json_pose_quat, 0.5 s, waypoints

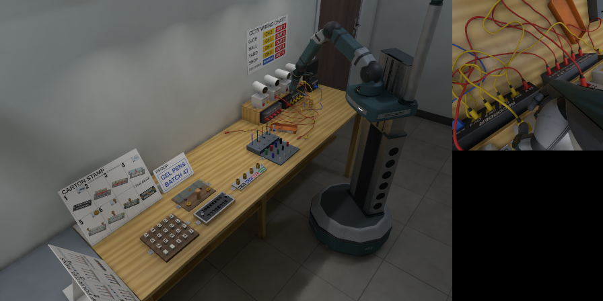R 251 -595 149, -26 -75 -60, 59 37 -72, 16, tips 17 25 107, 17 69 108, 6 44 74. Base. Camera 1107 1487 1243, -13 -80 -59, -98 20 -6
{"arm": {"position": [0.251, -0.595, 0.149], "rotation": [0.026, 0.344, 0.827, -0.444], "gripper": 0.016, "thumb": [0.017, 0.025, 0.107], "index": [0.017, 0.069, 0.108], "middle": [0.006, 0.044, 0.074]}, "base": [0.000, 0.000, 0.000]}

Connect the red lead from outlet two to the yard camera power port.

{"arm": {"position": [0.229, -0.553, 0.167], "rotation": [-0.067, 0.583, 0.737, -0.334]}}
